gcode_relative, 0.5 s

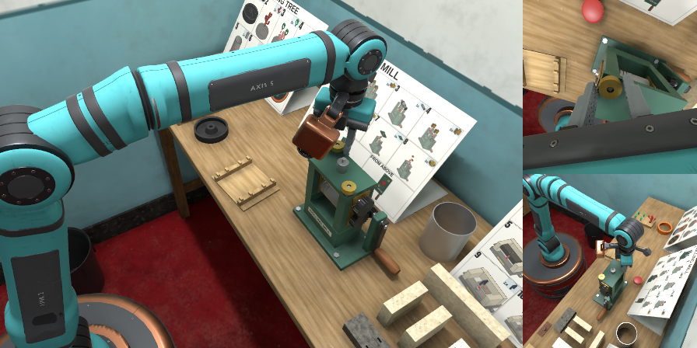R 748 -173 219, 0 0 -100, 42 -91 0, 35. Camera 226 -553 800, 43 53 -73, 77 -64 0

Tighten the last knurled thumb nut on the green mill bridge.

G91 G1 X-0.3 Y0.2 Z0.6 A-0.2 B-0.1 C59.0 S35.0
